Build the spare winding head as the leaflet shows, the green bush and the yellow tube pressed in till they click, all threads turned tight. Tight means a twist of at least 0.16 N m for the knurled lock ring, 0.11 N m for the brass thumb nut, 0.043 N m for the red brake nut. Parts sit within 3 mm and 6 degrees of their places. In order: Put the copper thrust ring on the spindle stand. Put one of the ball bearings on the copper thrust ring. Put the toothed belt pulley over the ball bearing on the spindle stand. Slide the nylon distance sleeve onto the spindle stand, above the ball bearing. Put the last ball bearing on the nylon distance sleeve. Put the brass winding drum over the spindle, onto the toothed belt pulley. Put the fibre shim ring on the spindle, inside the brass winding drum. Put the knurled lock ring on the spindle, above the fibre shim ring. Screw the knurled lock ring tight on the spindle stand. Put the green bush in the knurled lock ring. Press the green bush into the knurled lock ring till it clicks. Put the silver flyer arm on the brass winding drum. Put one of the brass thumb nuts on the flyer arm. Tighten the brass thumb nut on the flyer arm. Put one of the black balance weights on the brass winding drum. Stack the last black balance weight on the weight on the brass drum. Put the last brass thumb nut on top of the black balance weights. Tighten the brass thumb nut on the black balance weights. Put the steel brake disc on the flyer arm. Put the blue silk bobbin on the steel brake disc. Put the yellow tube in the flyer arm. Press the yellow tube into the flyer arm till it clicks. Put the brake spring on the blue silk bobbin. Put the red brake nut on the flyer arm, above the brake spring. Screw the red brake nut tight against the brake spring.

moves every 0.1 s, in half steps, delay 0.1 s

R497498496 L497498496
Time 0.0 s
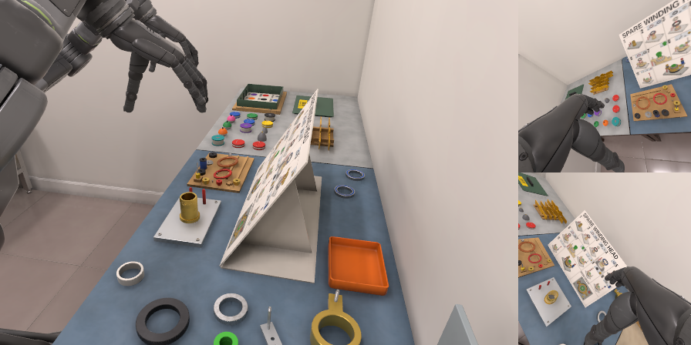C530 R460553399500600500597500525096t515488623i521606624m504606625r487607622l472604602e441526316 L440564509500600500403500475096t515512623i521394624m504394625r487393622l472396602e359562527

B500502497
L500496498 B502509490
B504518480
L499500504 B506527469
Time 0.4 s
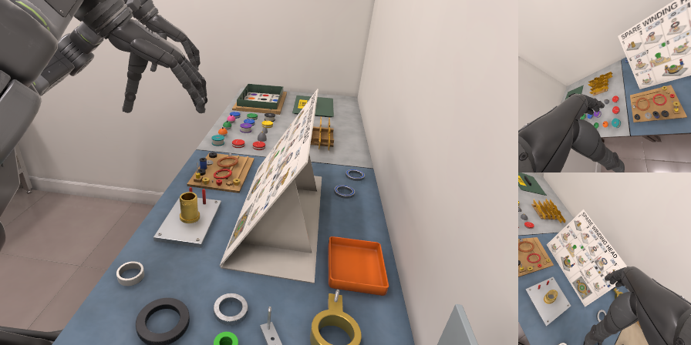C530 R459552398500600500597500523096t515488623i521606624m504606625r487607622l472604602e440526316 L442563508500600500403500477096t515512623i521394624m504394625r487393622l472396602e360562529

B507535459
R499498506 B509542451
B511548443
B513553438
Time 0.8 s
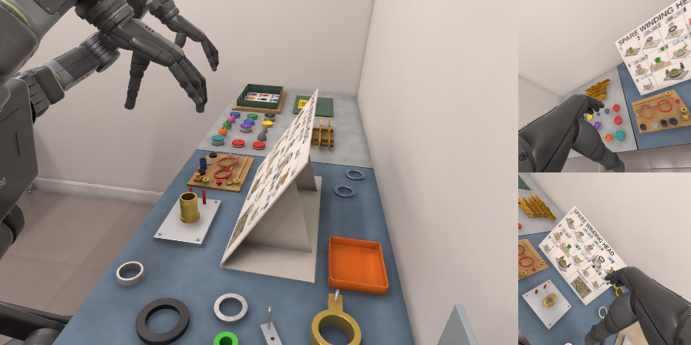C530 R459552401500600500599500510096t515488623i521606624m504606625r487607622l472604602e430526321 L456564512500600500401500489096t515512623i521394624m504394625r487393622l472396602e376562541

B515558433
B516561429
B516562427
B516562426
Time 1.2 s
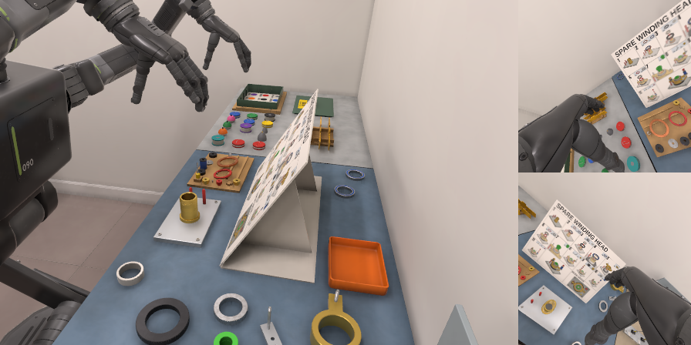C530 R461552405500600500599500490096t515488623i521606624m504606625r487607622l472604602e416526332 L480564515500600500400500510096t515512623i521394624m504394625r487393622l472396602e406562558

B516562426
B515560429
B513556434
B512552439
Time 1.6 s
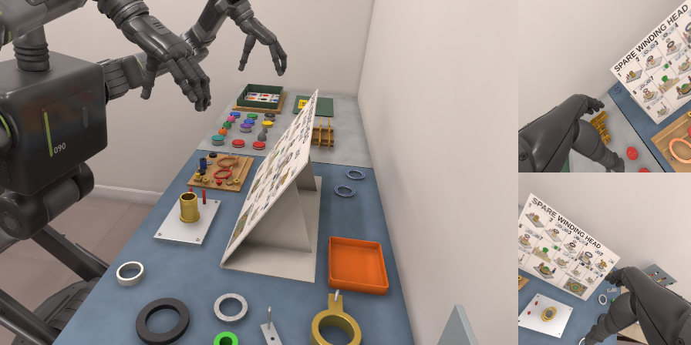C530 R462552408500600500595500469096t515488623i521606624m504606625r487607622l472604602e403526346 L505564511500600500405500531096t515512623i521394624m504394625r487393622l472396602e442562569

B511547445
B509539454
B507532463
B505524472
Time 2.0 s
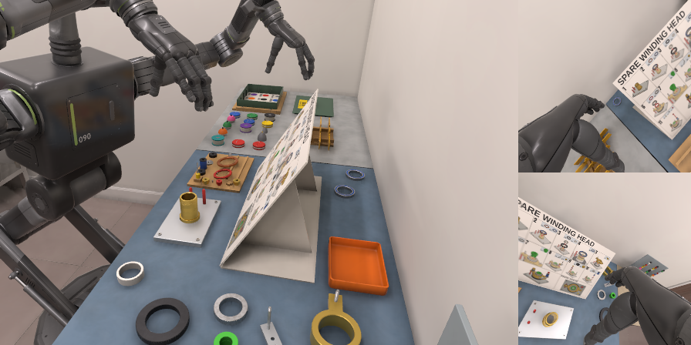C530 R464553410499600500589500454096t515488623i521606624m504606625r487607622l472604602e395526359 L523564505500600500411500545096t515512623i521394624m504394625r487393622l472396602e471562572

B503515482
B502506492
hold
hold
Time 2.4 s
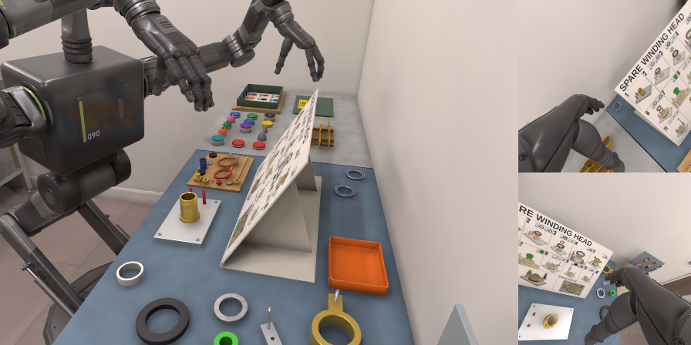C530 R464552410500600500587500450096t515488623i521606624m504606625r487607622l472604602e393526363 L527564502500600500413500549096t515512623i521394624m504394625r487393622l472396602e482562572

hold
hold
L498498502
Li499500500m500505500r500501500
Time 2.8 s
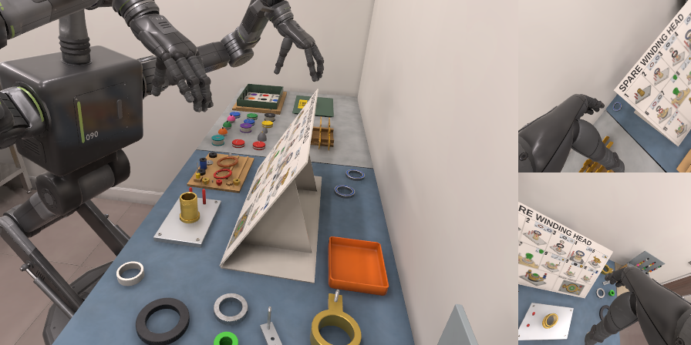C530 R464552410500600500587500450096t515488623i521606624m504606625r487607622l472604602e393526364 L527564502500600500413500549096t515512623i521394624m504394625r487393622l472396602e482562572

R495498497 Li497500500m500529496r500518501l500505503
Li496500500m501553477r500547490l503533506
Li496500500m502551460r502562461l507560489
Li497500500m502529457r503542450l507556459
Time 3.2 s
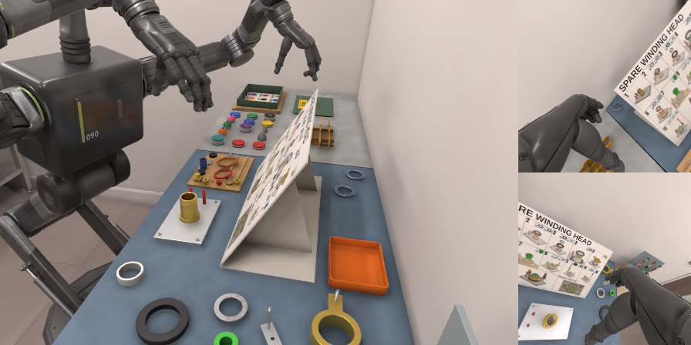C530 R464552410500600500587500450096t515488623i521606624m504606625r487607622l472604602e393526364 L527564502500600500413500549080t515512623i518395624m505439611r487431617l474420609e482562572

Lm501509473r501516459l502527455
Lm500501490r501502482
L498498498m500501497l501499493
Lt500498501i500502501r500500498l501500496
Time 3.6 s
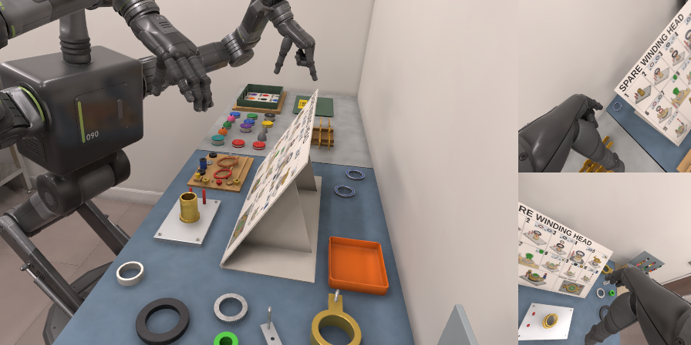C530 R464552410500600500587500450096t515488623i521606624m504606625r487607622l472604602e393526364 L527564502500600500413500549071t515512623i515396624m506456576r490460568l478461563e482562572

L491496498500506500500t500493501i500507501
L481498497500514500500t500488501i500512501
L471512495500524500500t500488501i500506500
L460532493500534500500t500487503i500511502m500500498r500499499l500500499
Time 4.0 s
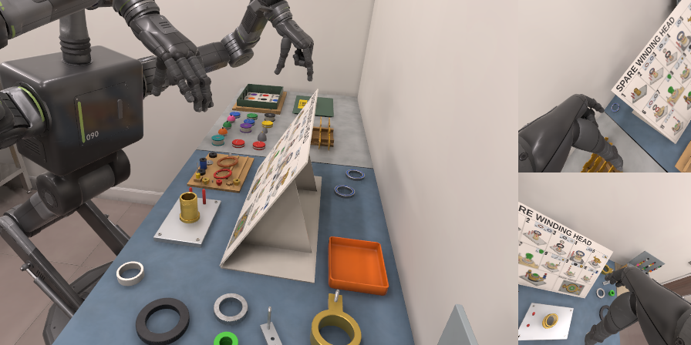C530 R464553410500600500587500450096t515488623i521606624m504606625r487607622l472604602e393526364 L525564502500600500416500555057t515504624i515406626m506457575r490460566l479461560e481562573

L449552489500544500500t500506499i500501500m500500499l501500500
L441564489500550500500t500505498i500502499
L437568487500554500500t500502498m500500501r500500501
L437570487500554500500t500493500i500505500
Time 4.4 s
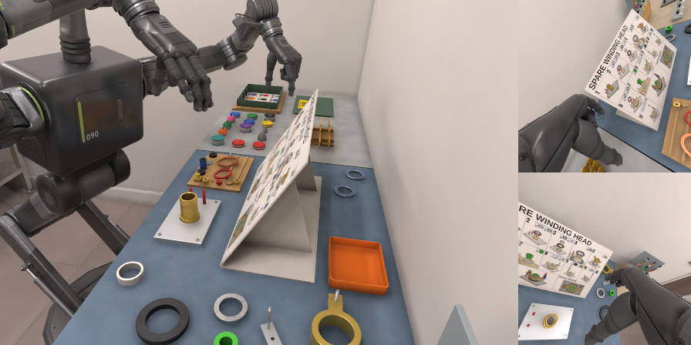C530 R464552410500600500587500450096t515488623i521606624m504606625r487607622l472604602e393526364 L515576500500600500438500578053t515502625i515410625m506457574r490460566l479461560e476567579

L437570487498554500500t501472500i502529498m500500498r500500498l500499498
L437570487498556500500t500499499i500498500m500499500r500500499l500499500
L439570489500556500500t500505499m500500501r500500501
L439570489500554502500t499511499r500500501l500500501
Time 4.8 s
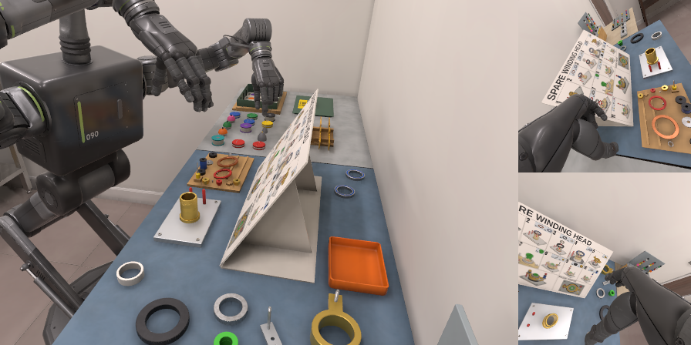C530 R464552410500600500587500450096t515488623i521606624m504606625r487607622l472604602e393526364 L502591498501600500473500596036t516489625i516420626m506456573r490460565l479460559e468571586

L439570487500554502500
L439570487500554500500
L439568489500554500500
L441566489500552500500
